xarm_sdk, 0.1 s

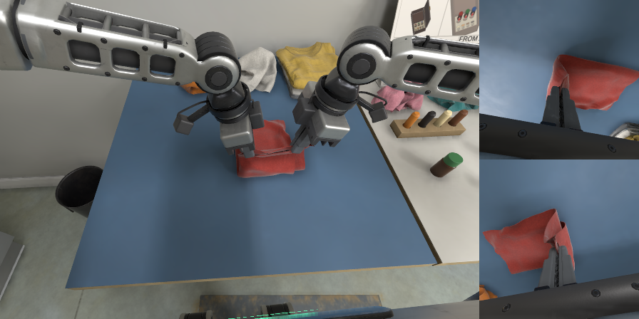R 405 -153 160, 3 24 -97, -100 1 -3, 2. L 403 -50 160, 3 -25 -97, 100 -2 3, 3. Base. Head -5 55. Camera 112 -6 544, 57 -5 -82, -9 -100 0
right.set_servo_cartesian([404.9, -152.6, 159.7, -178.3, 14.0, -90.3])
right.set_gripper_position(18)
left.set_servo_cartesian([402.6, -49.8, 160.2, 178.2, 14.2, 88.6])
left.set_gripper_position(21)
base.move(0.0, 0.0, 0.0)
head.move(-5.0, 54.9)

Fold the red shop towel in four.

right.set_servo_cartesian([432.0, -153.0, 160.7, -178.9, 14.1, -90.9])
right.set_gripper_position(24)
left.set_servo_cartesian([430.8, -49.3, 161.3, 178.7, 14.2, 88.8])
left.set_gripper_position(16)
